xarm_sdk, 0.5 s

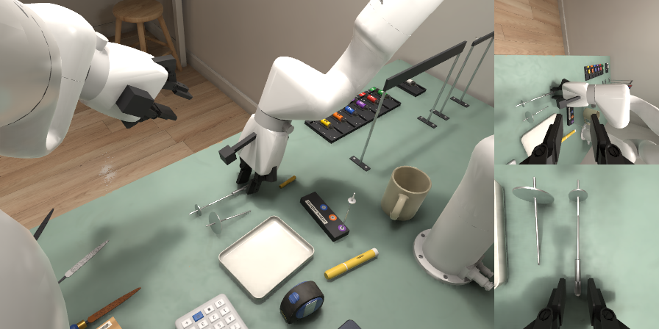R 437 -122 30, 0 32 -95, 100 -2 0, 30. L 473 31 287, 7 -76 -64, -12 -65 75, 38. Camera -14 264 668, 54 -45 -71, -61 -79 4
right.set_servo_cartesian([437.1, -121.9, 30.5, -179.8, -18.9, 88.8])
right.set_gripper_position(282)
left.set_servo_cartesian([472.8, 31.3, 286.9, 130.6, -7.6, -1.4])
left.set_gripper_position(358)

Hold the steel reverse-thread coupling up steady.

right.set_servo_cartesian([436.9, -121.4, 29.8, -179.9, -18.9, 88.8])
right.set_gripper_position(5)
left.set_servo_cartesian([473.0, 31.2, 286.9, 130.5, -7.6, -1.4])
